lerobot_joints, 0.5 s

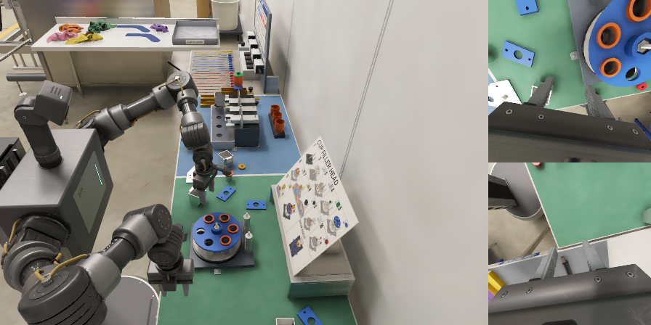R joints 134 44 -121 130 -72 25 -96, 411 -300 1018, 0 0 -100, 100 -5 0, 48. L joints 113 21 -110 111 -70 14 -27, 490 144 941, 3 -1 -100, -45 -89 0, 62. Torso joints 670. Base. Camera 538 -779 1869, 8 77 -64, 100 -8 3
{"right_j1.pos": 134.5, "right_j2.pos": 44.1, "right_j3.pos": -120.5, "right_j4.pos": 130.0, "right_j5.pos": -72.2, "right_j6.pos": 25.1, "right_j7.pos": -95.9, "right_grip.pos": 44, "left_j1.pos": 112.9, "left_j2.pos": 20.6, "left_j3.pos": -110.4, "left_j4.pos": 111.2, "left_j5.pos": -70.3, "left_j6.pos": 13.8, "left_j7.pos": -27.5, "left_grip.pos": 56, "t1.pos": 670.5, "forward.pos": 0.0, "left.pos": 0.0, "turn_left.pos": 0.0}

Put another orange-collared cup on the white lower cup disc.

{"right_j1.pos": 134.5, "right_j2.pos": 44.0, "right_j3.pos": -120.5, "right_j4.pos": 130.1, "right_j5.pos": -72.2, "right_j6.pos": 25.0, "right_j7.pos": -95.8, "right_grip.pos": 44, "left_j1.pos": 116.3, "left_j2.pos": 41.6, "left_j3.pos": -117.1, "left_j4.pos": 120.0, "left_j5.pos": -71.5, "left_j6.pos": 6.9, "left_j7.pos": -11.5, "left_grip.pos": 56, "t1.pos": 670.7, "forward.pos": 0.0, "left.pos": 0.0, "turn_left.pos": 0.0}
